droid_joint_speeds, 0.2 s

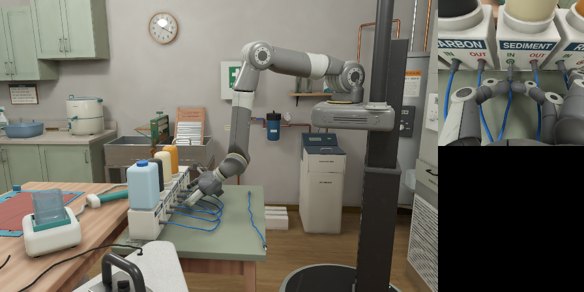R joints -40 72 -1 102 43 -52 100, 618 340 771, 74 17 -65, 23 -97 1, 0, tips 0 -13 159, 30 115 165, 0 10 161, -30 114 166. Torso joints 872. Camera -16 1428 1276, 40 -89 -21, -92 -40 -2

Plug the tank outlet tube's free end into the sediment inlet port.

[-0.01, 0.00, -0.03, -0.10, 0.06, 0.10, -0.10, 1.00, 0.000, 0.000, 0.000, 0.000, -0.025, 0.013, 0.000, 0.000, 0.000, 0.000, -0.019, 0.011, 0.000]
